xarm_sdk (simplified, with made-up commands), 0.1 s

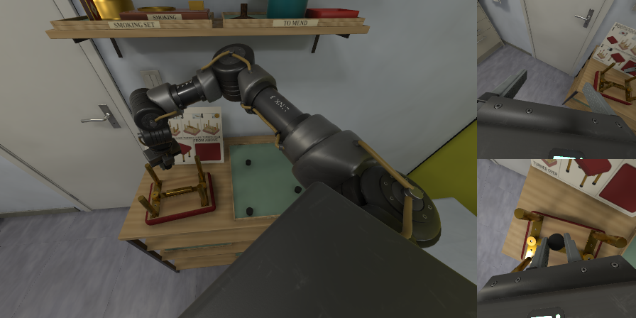R 618 -117 1013, 33 1 -94, 2 -100 0, 29. L 473 393 1266, 79 -17 -59, -27 -96 -9, 110. Base. Head -41 46. Camera 111 -53 1486, 52 -45 -72, -66 -76 0
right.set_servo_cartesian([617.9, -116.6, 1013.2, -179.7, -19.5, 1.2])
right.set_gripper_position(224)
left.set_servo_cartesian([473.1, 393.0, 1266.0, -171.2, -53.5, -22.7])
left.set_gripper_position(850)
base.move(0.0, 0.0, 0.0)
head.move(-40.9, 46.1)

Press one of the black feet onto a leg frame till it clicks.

right.set_servo_cartesian([653.8, -81.3, 1029.0, -180.1, -19.9, 2.9])
right.set_gripper_position(0)
left.set_servo_cartesian([473.1, 393.2, 1266.0, -171.3, -53.5, -22.7])
base.move(-0.1, 0.0, 0.0)
